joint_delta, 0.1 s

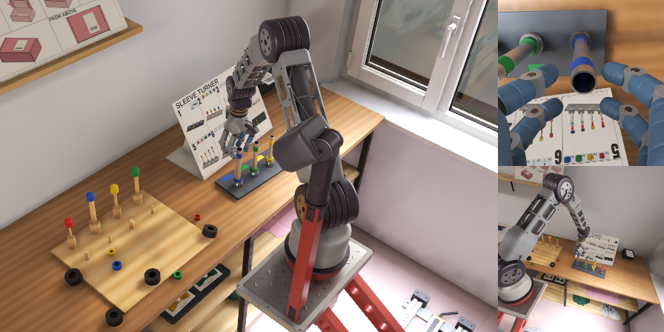R joints 27 41 105 1 34 -113, 738 -246 167, 0 2 -100, 9 100 2, 37, tips 18 -27 147, 18 26 147, -18 26 146, -18 -26 147. Torso joints 475. Base. Camera -217 962 1425, 45 -61 -65, -77 -64 6

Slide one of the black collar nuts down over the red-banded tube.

R494474503493527514501t500500500i500500500m500501500r500500500 B500500500
